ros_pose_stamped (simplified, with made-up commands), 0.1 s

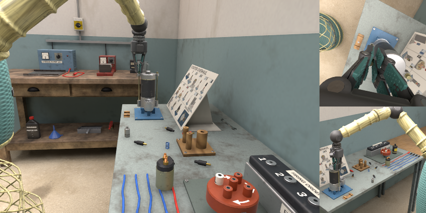R 782 -1 246, 0 1 -100, 95 -32 -1, 9. Base. Camera 242 -1065 392, 52 81 -29, 85 -53 3
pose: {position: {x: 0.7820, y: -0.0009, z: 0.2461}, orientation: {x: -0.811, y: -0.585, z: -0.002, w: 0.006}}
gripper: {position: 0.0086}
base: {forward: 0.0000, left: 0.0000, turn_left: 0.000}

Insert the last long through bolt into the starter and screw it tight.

pose: {position: {x: 0.7859, y: -0.0045, z: 0.2459}, orientation: {x: -0.918, y: -0.397, z: -0.001, w: 0.003}}
gripper: {position: 0.0000}
